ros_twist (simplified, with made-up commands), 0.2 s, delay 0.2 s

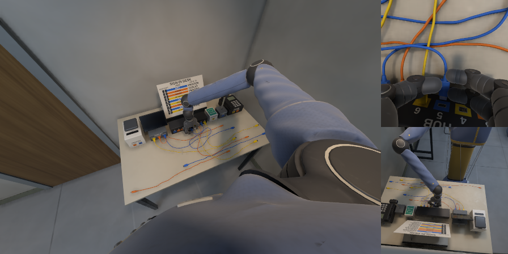R 733 -300 28, 7 -15 -99, -4 99 -16, 6, tips 0 -15 159, 15 11 161, -15 16 161. Base. Camera 127 -36 937, 56 -23 -79, -38 -92 0

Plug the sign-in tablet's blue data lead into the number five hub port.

twist: {linear: {x: 0.012, y: -0.002, z: 0.002}, angular: {x: 0.00, y: 0.00, z: 0.00}}
gripper: {position: 0.000}
thumb: {thumb_x: 0.000, thumb_y: 0.000, thumb_z: 0.000}
index: {index_x: 0.000, index_y: 0.000, index_z: 0.000}
middle: {middle_x: 0.000, middle_y: 0.000, middle_z: 0.000}
cmd_vel: {linear: {x: 0.000, y: 0.000}, angular: {z: 0.00}}
